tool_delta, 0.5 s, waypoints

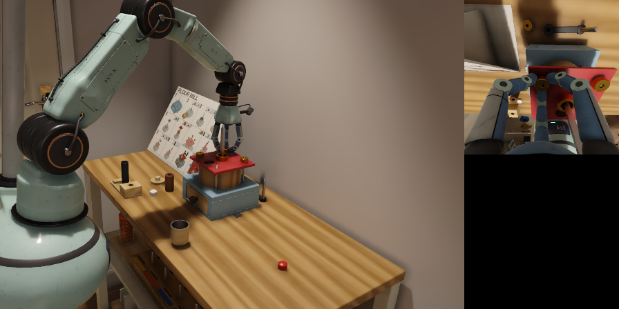R 5 474 1287, 0 100 0, 10 0 -99, 19, tips 0 -17 147, 16 8 146, -16 9 146. Base. Camera 641, 2 36 93, 100 -5 0

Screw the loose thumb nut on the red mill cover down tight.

R500501499500500486515t500491500i507504500m493504500 B500500500
